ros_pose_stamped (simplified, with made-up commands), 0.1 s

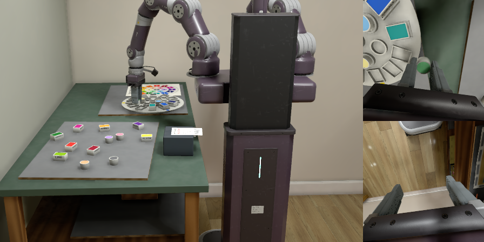R 412 -35 77, 0 0 -100, 0 100 0, 94. L 320 471 78, 0 1 -100, -94 35 1, 30. Base. Camera -1643 347 637, 95 -4 -32, -4 -100 0
right_pose: {position: {x: 0.4120, y: -0.0353, z: 0.0770}, orientation: {x: 0.000, y: -1.000, z: 0.001, w: 0.001}}
right_gripper: {position: 0.0940}
left_pose: {position: {x: 0.3199, y: 0.4708, z: 0.0776}, orientation: {x: -0.572, y: 0.821, z: 0.005, w: 0.001}}
left_gripper: {position: 0.0300}
base: {forward: 0.0000, left: 0.0000, turn_left: 0.000}

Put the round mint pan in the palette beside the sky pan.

right_pose: {position: {x: 0.4119, y: -0.0353, z: 0.0771}, orientation: {x: 0.000, y: -1.000, z: 0.001, w: 0.001}}
left_pose: {position: {x: 0.3700, y: 0.4508, z: 0.0774}, orientation: {x: -0.571, y: 0.821, z: 0.001, w: 0.003}}
left_gripper: {position: 0.0251}
base: {forward: -0.0001, left: -0.0001, turn_left: 0.000}
